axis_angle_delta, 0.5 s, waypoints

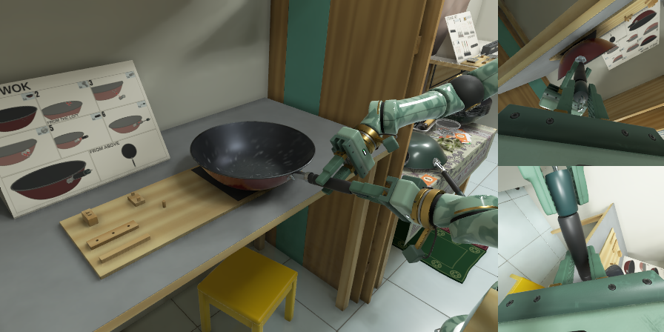R 621 97 103, 53 67 -53, 47 29 84, 23. L 552 142 128, 79 -57 -23, 55 49 68, 22. Base. Camera 624 791 537, 20 -84 -50, -97 -24 1

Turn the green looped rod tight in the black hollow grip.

right position: 0.0 0.0 0.0; rotation: -0.32 -0.88 -0.36 0.2; gripper: 2.0
left position: 0.1 0.0 0.0; rotation: 0.79 -0.58 -0.21 23.9; gripper: 3.3
base: 0.0 0.0 0.0
